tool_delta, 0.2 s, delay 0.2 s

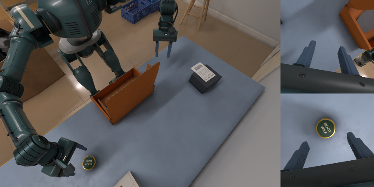R -252 603 31, 20 98 -8, -31 -1 -95, 82. L 110 538 522, -2 91 -42, -100 0 6, 49. Base. Camera 1476, -1 88 48, 100 1 0

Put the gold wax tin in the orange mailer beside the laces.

R503497529500500500500 L500500500 B500500500
